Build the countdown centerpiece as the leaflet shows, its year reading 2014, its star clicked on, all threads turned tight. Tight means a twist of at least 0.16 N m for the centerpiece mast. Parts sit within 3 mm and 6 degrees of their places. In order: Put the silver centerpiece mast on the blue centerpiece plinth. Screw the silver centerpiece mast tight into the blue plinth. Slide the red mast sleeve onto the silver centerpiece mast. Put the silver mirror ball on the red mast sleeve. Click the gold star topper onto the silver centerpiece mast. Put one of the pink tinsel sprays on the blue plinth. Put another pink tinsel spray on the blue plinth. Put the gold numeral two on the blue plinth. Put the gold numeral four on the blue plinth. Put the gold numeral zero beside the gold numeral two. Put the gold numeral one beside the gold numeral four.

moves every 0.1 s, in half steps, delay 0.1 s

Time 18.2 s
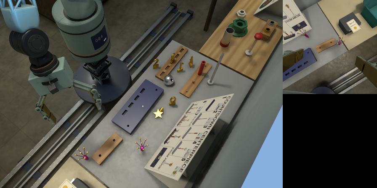C561 R428702339520593470404512474176e408528434

hold
B500502500
B500507500
B500514500
B500521500
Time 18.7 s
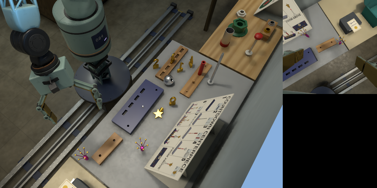C561 R429702340520593470404512474176e409528435

B500527500
B500534499
B499540499
B499546499
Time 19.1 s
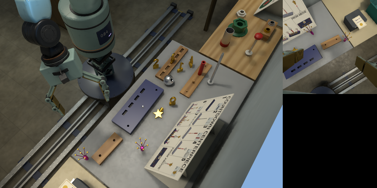C561 R436702350520593470404512474176e416528444

B500550500
B500555500
B499559499
B499563499
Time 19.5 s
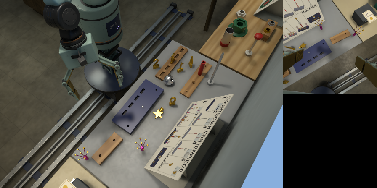C561 R449702368520593470404512474176e428528461

B499565499
B499567499
B500568499
B499569499
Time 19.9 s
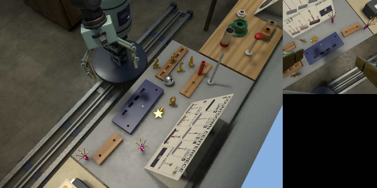C561 R468702393520593470404512474176e449528489

B499569500
B499568499
B499567499
B499564499
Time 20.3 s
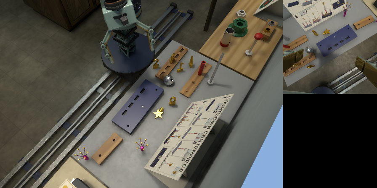C561 R485702417519593470404512475176e467528513

B499562499
B499558500
B499554500
B499549500
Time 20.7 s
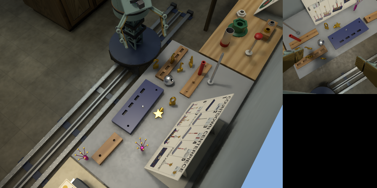C561 R499702435519593470404512475176e479528528

B499544499
B500539499
B500533499
B499526500
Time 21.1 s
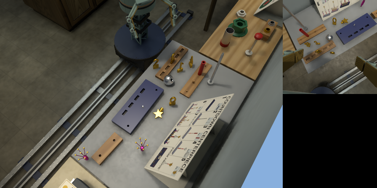C561 R511702451519593470404511475176e492528547

B499520500
B500513500
hold
hold
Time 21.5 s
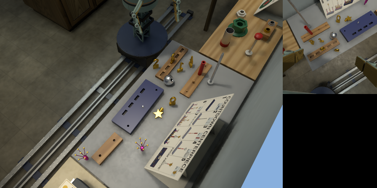C561 R514702456519593469404511475176e496528551

hold
hold
hold
R521494486500496500460
R542486474503490501460
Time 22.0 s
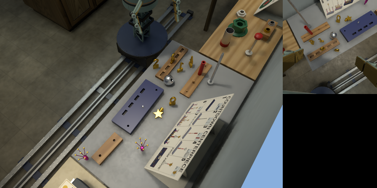C561 R514702455519593470404512475176e496528551

R559484464506478504460
R564482460506470504460
R564484460506466504460
R562484465506464504460
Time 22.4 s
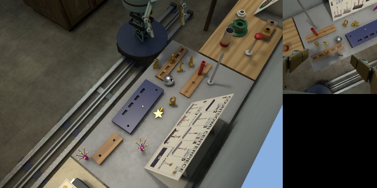C561 R525699448521595476408510462142e501531547

R556486465506466504460
R554486468504466505460
R551486469504466505460
R551488469504464505466
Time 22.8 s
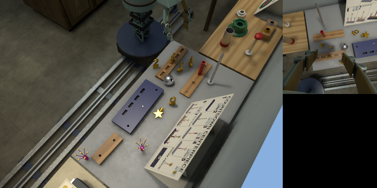C561 R537696441520597486421508440084e507535540

R548490468502466506500
R549490472502466506500
R549488472502466506500
R549490470500466506500
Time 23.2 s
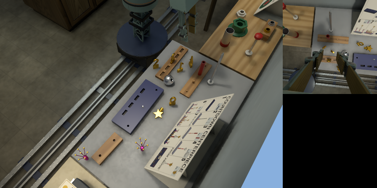C561 R548693435518598494439506421050e513541533

R547488471500466506500
R549488472500466506500
R550490467501466508500
R551490469499466509500
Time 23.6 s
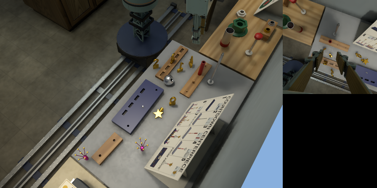C561 R559690428513599500461504408050e521547527

R552488467498464507500
R556488465496464508500
R561492461496466508500
R565498462496468508500
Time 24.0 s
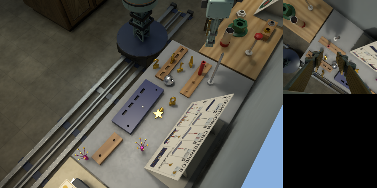C561 R570687421506600502487503401050e530554521

R561508461496470506500
R556520465495476504500
R536530477496486501500
R519532489
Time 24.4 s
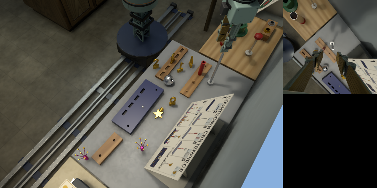C561 R583688414500600501509501400050e540564515

R507520495
R502506499
hold
hold
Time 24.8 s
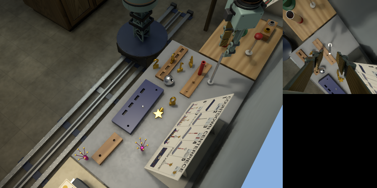C561 R585693412500600501511501401050e542567513

R498518501
R498538501
R500552500
R498554501498500501500
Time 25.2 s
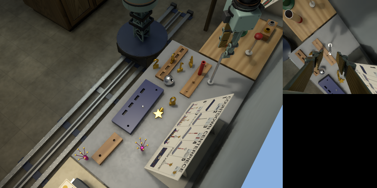C561 R585697412500600500511500401050e542567512

R498552501
R500546500
R500534500
R500524500
